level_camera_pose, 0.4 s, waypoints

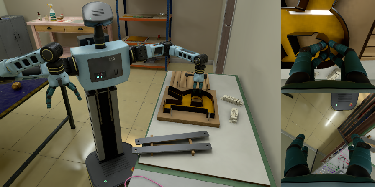R -357 478 790, 0 100 0, 90 0 44, 112, tips 19 -66 131, 19 66 131, -19 66 131, -19 -66 131. L 357 698 1220, 0 100 0, 24 0 97, 0, tips 19 7 130, 19 -9 131, -19 -10 130, -19 7 130. Base. Camera 794, -2 50 86, 100 3 0
R411619447500600500590500544112t500500500i500500500m500500500r500500500 L589675555500600500524500597000t500500500i500500500m500500500r500500500 B500500500

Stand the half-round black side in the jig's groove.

L589675554500600500525500597000t500489495i500519490m500516492r500484491
